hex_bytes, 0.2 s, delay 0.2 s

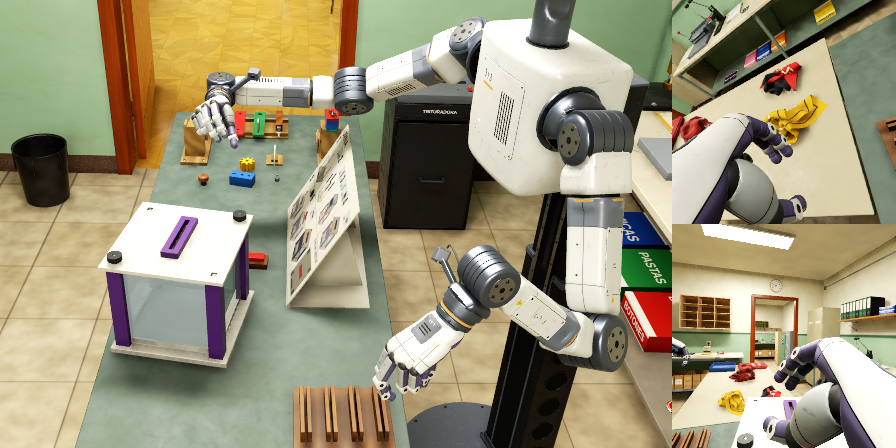R -201 778 1521, 37 49 -79, -44 -65 -62, 37, tips 15 21 124, 24 73 125, 6 73 125, -10 41 66, -21 39 59. L 150 853 865, 0 100 0, 92 0 38, 44, tips 15 -17 124, 23 -76 125, 6 -76 125, -10 -40 66, -21 -39 59. Base. Camera 1134, 3 54 84, 100 -5 0

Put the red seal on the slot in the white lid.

6F469397E9DA6CE7789DC8008008008008008008008008008008008008008008008008008008008008008BC800800800800800800800800800800800800800800800800800800
